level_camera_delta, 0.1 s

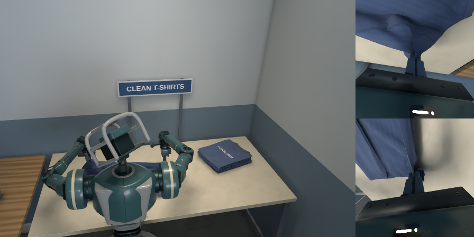R -51 1176 1566, 3 97 -23, -14 23 96, 3. L -567 1130 1532, -5 92 38, -99 1 -15, 2. Base. Camera 2045, 2 46 89, 100 -3 0

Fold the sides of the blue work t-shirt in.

R499503499500500500499 L500500500500500500498 B500500500
